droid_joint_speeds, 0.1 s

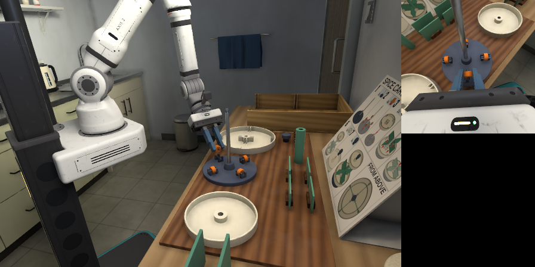R joints 34 34 141 -105 40 -8, 291 -327 76, -16 -65 -75, -97 24 1, 21. Torso joints 528. Base. Camera -226 -860 428, 60 71 -38, 74 -67 -8

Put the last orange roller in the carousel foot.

[0.00, 0.03, -0.01, -0.02, 0.01, 0.03, 1.00, 0.000, 0.000, 0.000, 0.00]
